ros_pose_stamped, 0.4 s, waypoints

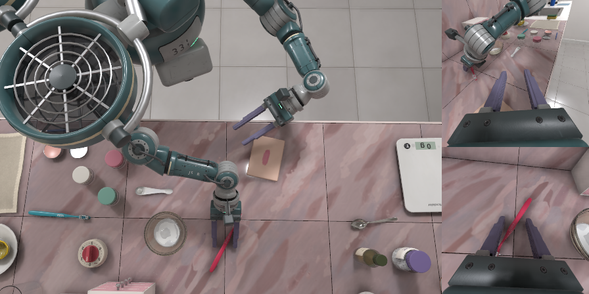R 541 -259 19, 52 -54 -67, -72 -70 0, 46. L 366 -23 132, -24 -89 -40, -97 26 0, 38. Camera 513 -226 1012, -18 15 -97, 70 72 -2
right_pose: {position: {x: 0.5405, y: -0.2585, z: 0.0194}, orientation: {x: 0.841, y: -0.356, z: 0.375, w: 0.159}}
right_gripper: {position: 0.0460}
left_pose: {position: {x: 0.3660, y: -0.0233, z: 0.1317}, orientation: {x: 0.508, y: -0.663, z: 0.335, w: 0.436}}
left_gripper: {position: 0.0382}

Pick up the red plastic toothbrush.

right_pose: {position: {x: 0.5408, y: -0.2584, z: 0.0162}, orientation: {x: 0.841, y: -0.356, z: 0.375, w: 0.159}}
right_gripper: {position: 0.0090}
left_pose: {position: {x: 0.3660, y: -0.0232, z: 0.1312}, orientation: {x: 0.508, y: -0.663, z: 0.335, w: 0.436}}
